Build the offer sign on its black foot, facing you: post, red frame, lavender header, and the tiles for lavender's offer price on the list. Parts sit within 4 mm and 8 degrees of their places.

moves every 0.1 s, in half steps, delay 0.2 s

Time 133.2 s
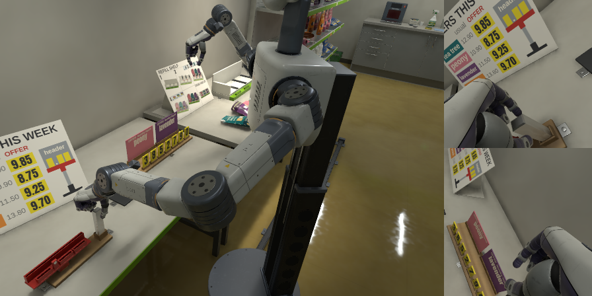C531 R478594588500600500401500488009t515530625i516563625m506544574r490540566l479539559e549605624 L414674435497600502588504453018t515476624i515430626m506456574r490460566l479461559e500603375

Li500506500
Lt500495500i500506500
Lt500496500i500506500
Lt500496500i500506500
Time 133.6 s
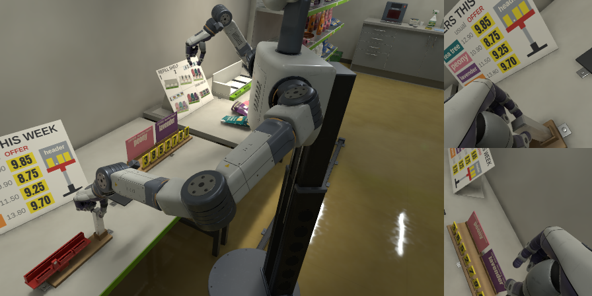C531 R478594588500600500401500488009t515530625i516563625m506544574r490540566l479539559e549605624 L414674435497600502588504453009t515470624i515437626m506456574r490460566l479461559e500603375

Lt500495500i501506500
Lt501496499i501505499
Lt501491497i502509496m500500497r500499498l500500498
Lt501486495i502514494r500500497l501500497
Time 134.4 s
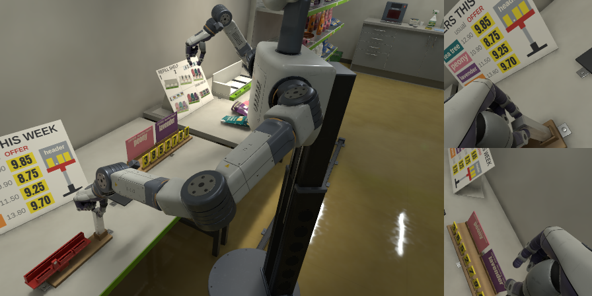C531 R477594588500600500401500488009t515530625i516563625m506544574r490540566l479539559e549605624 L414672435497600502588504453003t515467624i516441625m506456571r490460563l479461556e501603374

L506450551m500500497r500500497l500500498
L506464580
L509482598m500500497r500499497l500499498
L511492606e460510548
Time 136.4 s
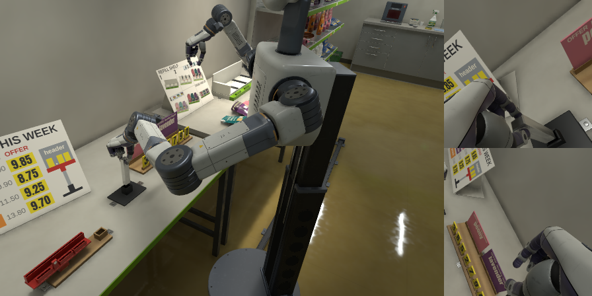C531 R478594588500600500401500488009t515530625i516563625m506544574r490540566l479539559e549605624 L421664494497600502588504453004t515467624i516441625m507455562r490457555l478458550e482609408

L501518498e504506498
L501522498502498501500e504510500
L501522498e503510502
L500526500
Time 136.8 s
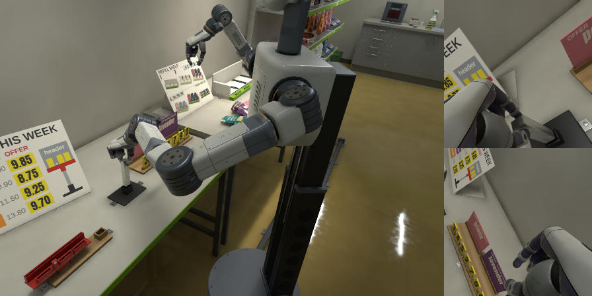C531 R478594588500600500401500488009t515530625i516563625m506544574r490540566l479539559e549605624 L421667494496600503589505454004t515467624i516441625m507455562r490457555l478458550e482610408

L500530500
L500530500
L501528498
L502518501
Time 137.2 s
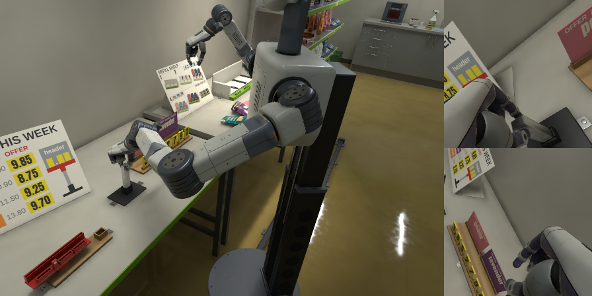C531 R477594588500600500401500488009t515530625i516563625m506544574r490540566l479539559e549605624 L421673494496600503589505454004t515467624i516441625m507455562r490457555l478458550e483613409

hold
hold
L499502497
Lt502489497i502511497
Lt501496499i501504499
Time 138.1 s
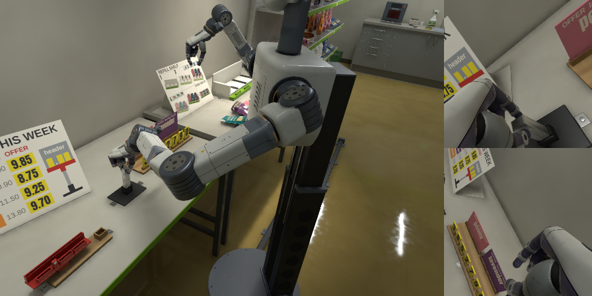C531 R478594588500600500401500488009t515530625i516563625m506544574r490540566l479539559e549605624 L421675494496600503589505454007t515469624i516439626m507455562r490457555l478458550e484614409

L499452494i500482499m500501504l501503504
L492448469499500502500t500512500i500487500m500501508r500502507l500501504
L483462437495500504500m500500506l500500502e502466452
L475484408493500503500m500500506r500500503l500500502
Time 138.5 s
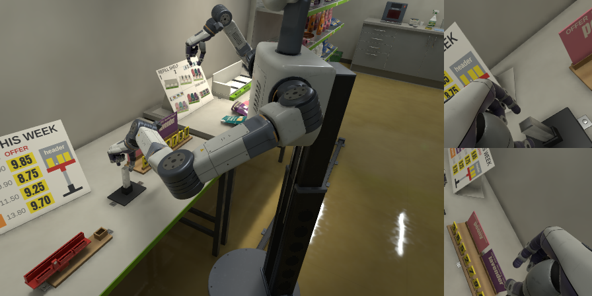C531 R477594588500600500401500488009t515530625i516563625m506544574r490540566l479539559e549605624 L421669493496600503589505454029t515484624i515423625m507456566r490459559l478460554e483612408

L472502395492502502500m500500504r500500502
L470512386491500504500r500500502l501500502
L471514389492500505500r500500502
L471514389491500504500r500500502l500500502e525480449
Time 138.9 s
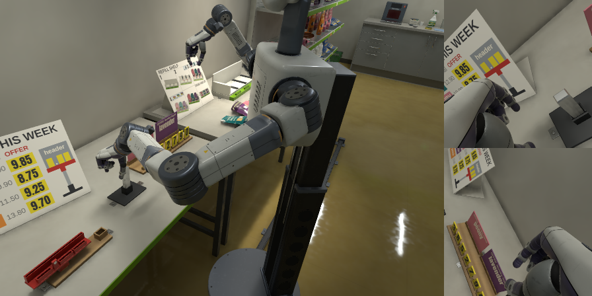C531 R477594588500600500401500488009t515530625i516563625m506544574r490540566l479539559e549605624 L415666471493600497589505454032t515486624i515421626m507456574r490459564l478460556e487606393

L471514389491500504500l500500502e522476455
L471512389491502504500r500501501
L472514387492502505500
L469512388492500505500l501501501
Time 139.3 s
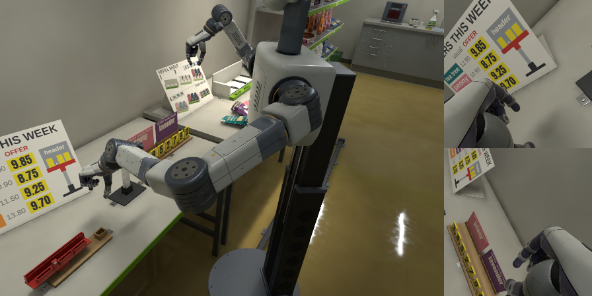C531 R478594588500600500401500488009t515530625i516563625m506544574r490540566l479539559e549605624 L409669450491599491588504453032t515486624i515421626m507456574r490459566l478460558e490603386

L471514389491500504500
L471512389491500504500
L471514389492500505500e512488481
L471520392492500505500e507492488
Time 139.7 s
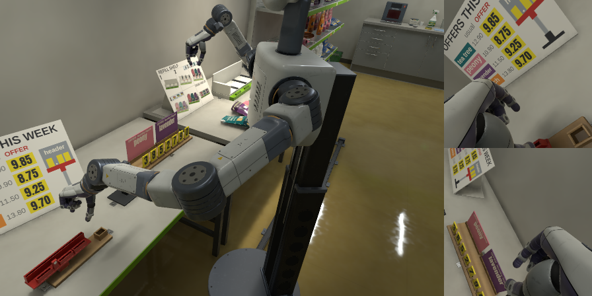C531 R478594588500600500401500488009t515530625i516563625m506544574r490540566l479539559e549605624 L402672423487598485588504452032t515486624i515421626m507456574r490460566l479461560e496600378

L474528403492500505500e504502498
L483546433493500503500e496516510
L493562470
L498564492
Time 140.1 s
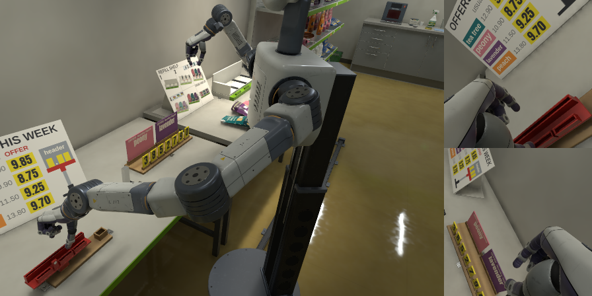C531 R478594588500600500401500488009t515530625i516563625m506544574r490540566l479539559e549605624 L397678404485597480588504452032t515486624i515421626m507456574r490460566l479461560e497600377

L498548499
L500528500
L500510500
hold
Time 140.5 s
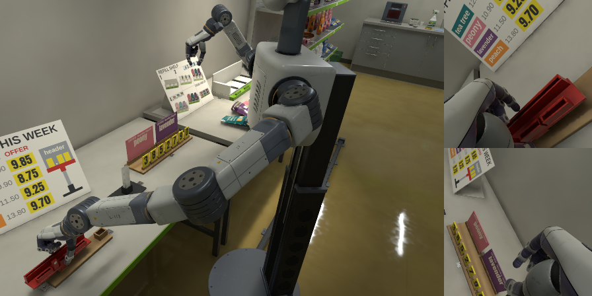C531 R477594588500600500401500488009t515530625i516563625m506544574r490540566l479539559e549605624 L397688403485597479588504452032t515486624i515421626m507456574r490460566l479461560e496606381

hold
Lt500495500i500505500
hold
Lt500495500i500506500
Lt500496500i500506500
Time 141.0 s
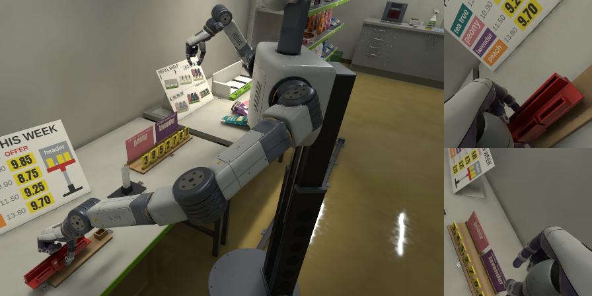C531 R478594588500600500401500488009t515530625i516563625m506544574r490540566l479539559e549605624 L397688403485597479588504452031t515485624i515422626m507456574r490460566l479461560e496606381

Lt500496500i500506500
Li500506500
Lt500496500i500506500
Lt500498500i500505499
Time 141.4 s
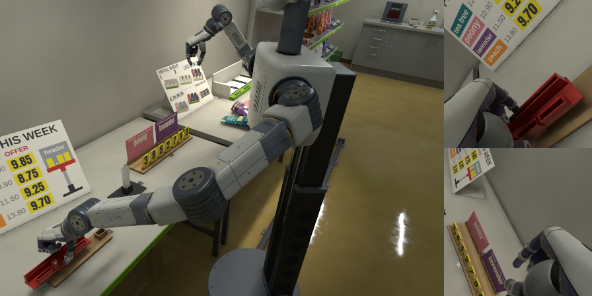C531 R478594588500600500401500488009t515530625i516563625m506544574r490540566l479539559e549605624 L397688403485597479588504452021t515479624i515430626m507456574r490460566l479461560e496606381

Lt500492498i501509497m500500498r500499498l500500498
Lt501486497i502514496m500500497r500500497
R497504501 L500496500t501485496l501500497
R490520505500506500500 L500476500t501485497i502514497m500500497r500500497
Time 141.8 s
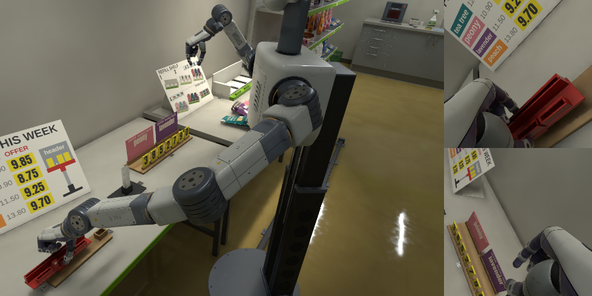C531 R477594588500600500401500488009t515530625i516563625m506544574r490540566l479539559e549605624 L397688403485597479588504452019t515479624i515432625m507456572r490460565l479461558e496606381

R479542510500514500500 L500454504m500500497r500500497l501499497
R468566517500522500500 L506442528i502515496m500500497r500500497
R456584522502526501500 L515442555m500500497r500500497l500500498
R451594526502530501500 L521452579m500500497r500500497l500500498
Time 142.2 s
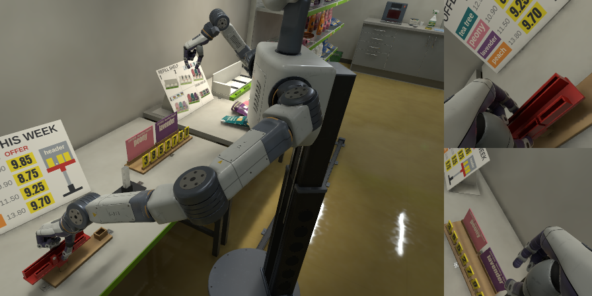C531 R473602590500600500400500497009t515530625i516563625m506544574r490540566l479539559e552607623 L397681405484597479588504452019t515478624i515432626m507456569r490460561l479460555e497603378

R449598524501532503500 L524464596e491488504
R449598524501532503500e513498499 L526472604i502514496m500500497r500499498l500499498e486496515
R448598526501532503500 L526474604
R448598526502532501500 L527474607
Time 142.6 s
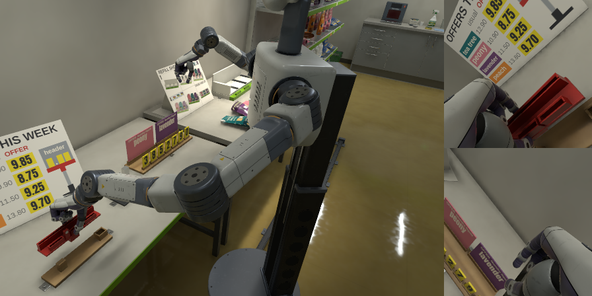C531 R463622595500600500402500519009t515530625i516563625m506544574r490540566l479539559e555609622 L402672423484597479588504452019t515478624i515433625m507456566r490460558l479460553e496600378

R449596524502532501500 L527474603498500499500m500499498r499499499l500499499
R447596523502532504500 L526474604
R447598523502532504500e456486510 L526474604e470502540
R453598522501528503500e450488508 L526472604r500499499l500499499e467498545
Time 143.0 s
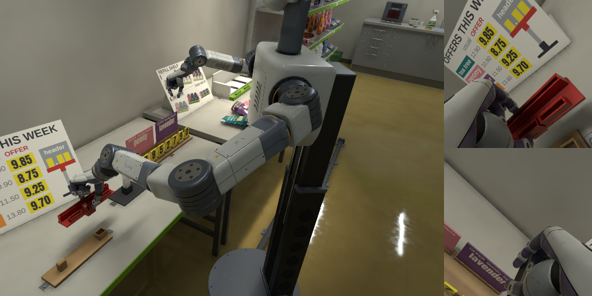C531 R452642600500600501409499540009t515530625i516563625m506544574r490540566l479539559e550607623 L408667445485596478588503452019t515478624i515433625m507455563r490459557l478459552e491602384

R458594521501524503500e454502502 L527472603e468500551
R474586514501516503500 L527474603e467500555
R489574507 L528472605
R497560501500502500500 L528472605
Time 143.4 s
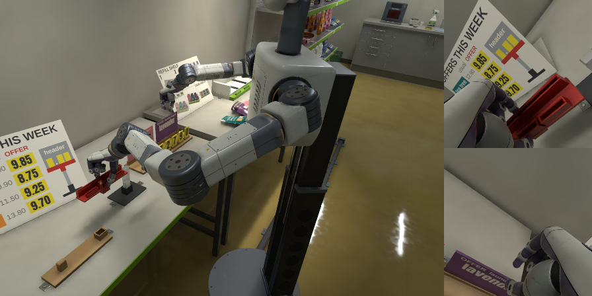C531 R444662604499600501416498555009t515530625i516563625m506544574r490540566l479539559e542607624 L413662466485596479588503452019t515478624i515433625m507455563r490458556l478458551e485602394

R500546500 L529472604
R500526500 L524476596
R500510500 L520484584
L515506555e488502545
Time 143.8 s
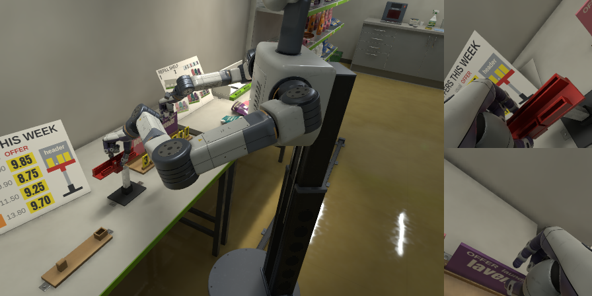C531 R444672604499600501417499556009t515530625i516563625m506544574r490540566l479539559e541612621 L419656488485596478588503452019t515478624i515433625m507455563r490458556l478458551e479603409

L508526524
L501524503
hold
hold
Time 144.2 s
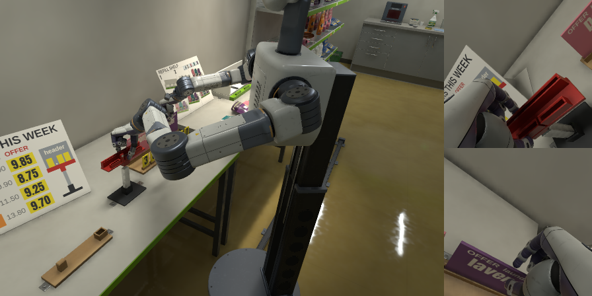C531 R444672604499600501417498556009t515530625i516563625m506544574r490540566l479539559e541613621 L421659495485596478588503452019t515478624i515433625m507455563r490458556l478458551e477605415

hold
L500508500498500499500
L499516502499500497500
L499518502
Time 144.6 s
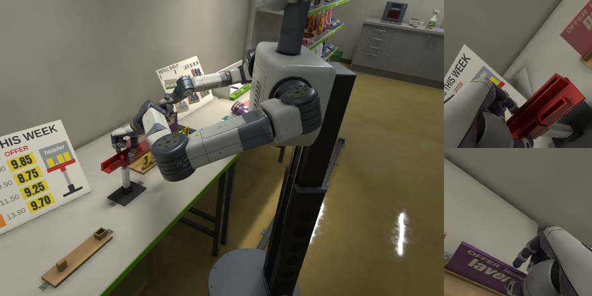C531 R444672604499600501417498556009t515530625i516563625m506544574r490540566l479539559e542613621 L420660495485596478588503452019t515478624i515433625m507455563r490458556l478458551e478605415

L500516500
L501520498
L501524498
L500524500
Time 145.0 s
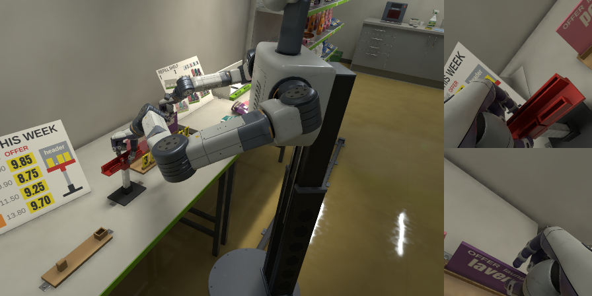C531 R444672604499600501417498556009t515530625i516563625m506544574r490540566l479539559e542613621 L420664495486597478588502452019t515478624i515433625m507455563r490458556l478458551e478607416

L500522500
L500516500
hold
L501504498500498500500
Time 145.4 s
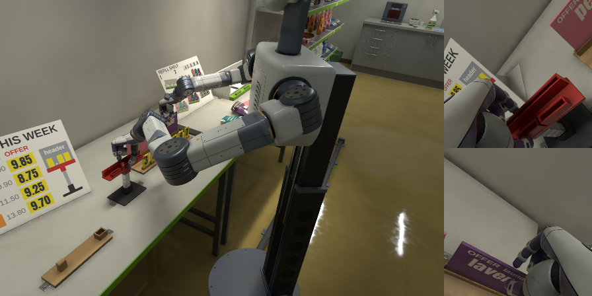C531 R444672604499600501417498556009t515530625i516563625m506544574r490540566l479539559e541613621 L420668495486597478588502452019t515478624i515433625m507455563r490458556l478458551e479609417

hold
hold
Rt500506500i500496500 Lt501489498i501510498r500499500
Lt500496499i500503499
Rt500506500i500496500 Lt500501500i500499500r500501500
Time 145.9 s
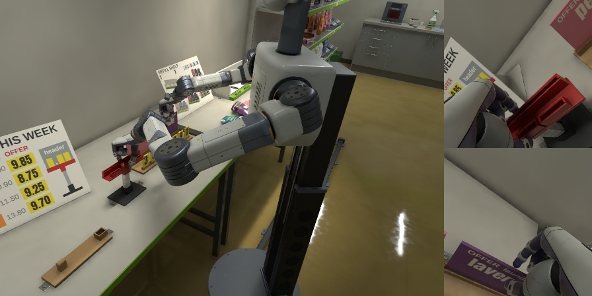C531 R444672604499600501417498556009t515530625i516563625m506544574r490540566l479539559e542613621 L421668495486597478588502453019t515478624i515433625m507455563r490458556l478458551e479609417

Rt500505500i500496500 Lt500503500i500497500r500501500
Rt500505500i500496500 Lt500505500i500495500
Rt500505500i501496500 Lt501509500i501489500m500501505r500501504l500502504
Rt500505500i501495500 Lt500506500i500491500m500501506l500501503
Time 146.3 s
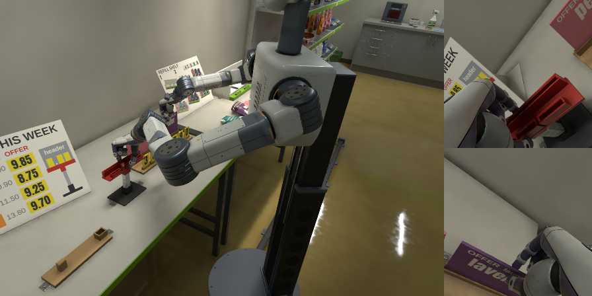C531 R444672604499600501417498556000t515537625i516558625m506544574r490540566l479539559e542613621 L421668495486597478588502453023t514480624i515430625m507455563r490458556l478458551e479610417

Rt500502499i500498500 Lt500503500i500495500m499500506r500501507l501502506
Rt500505498i500496498r500500499 Lt500499500m499500506l500500503
Rt501510496i501492496m500500497r500500497l500500498 Lm500500505r500500504l500500503
R500496500t501511496i502491496 L499496502m500501504r500500502l500500502
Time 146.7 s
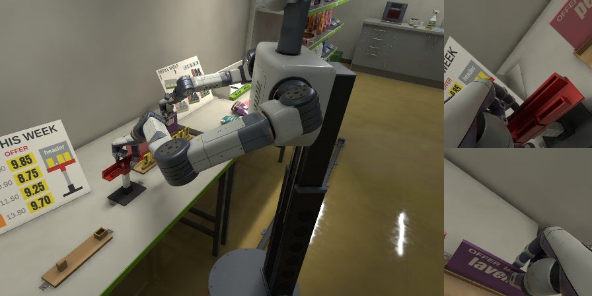C531 R444672604499600501417498556000t515540625i516556626m506544574r490540566l479539559e541613621 L421668495486597478588502453033t515487624i515421625m507456568r490459561l478460554e479609417

R500476500m500500497r500500497l501500497 L500476500r500500502
R499454502m500500497r500500497 L499454497m500500501
R499430502m500500497r500500497l501501498e494460517 L496442481m500500501l500500501e492464476
R498414496m500500497r500500497l500500498e491456518 L491444459
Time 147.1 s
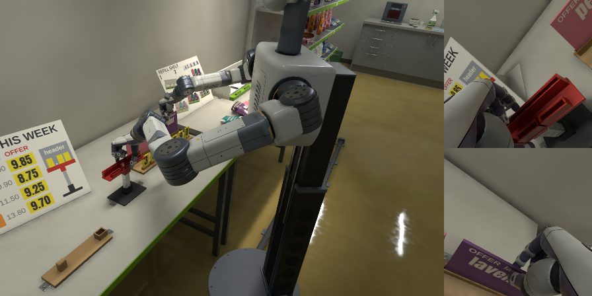C531 R444671604499600501417498556000t515541624i517555625m506544571r490540563l479539557e542612622 L420667495486597478588502453032t515486624i515421625m506457573r490460565l478460558e479609416

R496404483e488460516 L481464429
R495404466500500500500m500500497r500501497l500500498e475462513 L476488407l501501501
R494420442e456452513 L473500397
R493440422e439442511 L474502398
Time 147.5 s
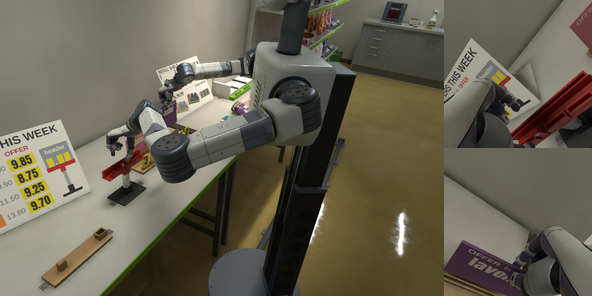C531 R443654603499600501417498556000t515541624i517555625m506544568r490540560l479539555e540604625 L418656487486597478588502453032t515486624i515421625m506457574r490460566l478460559e478602408

R495462426502500501500m500500497r500501498l500501498e438454504 L477502412
R496478436e452508491 L481502429
R497490441e458556476 L484500440
R496490431m500501499r499501499l500501499e447580460 L482500434
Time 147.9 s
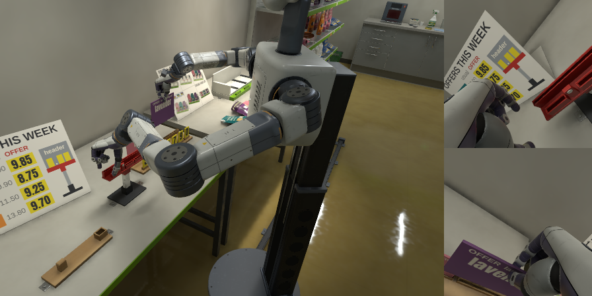C531 R442640588498600503417497556000t515541624i517555625m506544564r490541557l479540552e527596626 L413656464486597478588502453032t515486624i515421625m506457574r490460566l479461560e485599392

R495486411500500500500e432588447 L478502415
R490482396 L474504398
R487480390502500501500 L473502390
R486482392501500503500 L472502395
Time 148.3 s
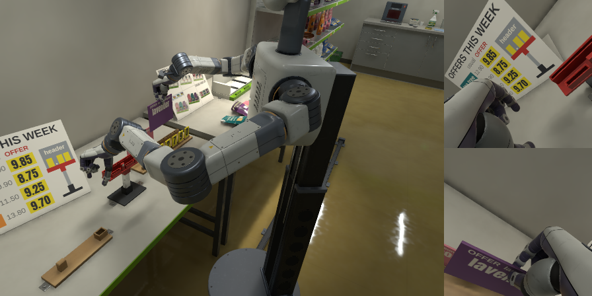C531 R441637572497600502417497556000t515541624i517555625m506545563r490542556l478542551e514613616 L409656449486597478588502453032t515486624i515421625m506457574r490460566l479461560e490597383

R485484400e407502441 L476500404
R482484408e402438468 L479500411
R479482411502500501500e397404472 L479500411
R475482406e400408456 L477502412
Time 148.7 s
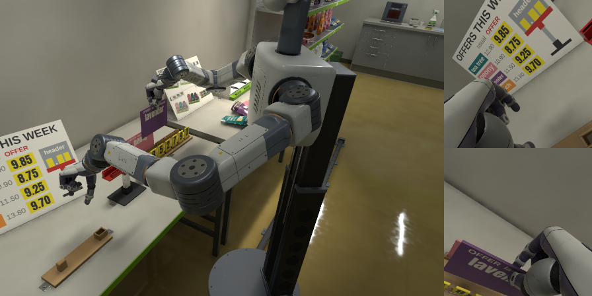C531 R438634550496600503417495556000t515541624i517555625m506545563r490542556l478542551e494614603 L403657427486597478588502453032t515486624i515421625m506457574r490460566l479461560e496595376

R469482402500502500500t502509497r500501500e406418438 L480502423
R466480400499502502500e417432426 L484500443
R462480400501500503500e426444415 L490500470
R462480403e438456411 L498500492
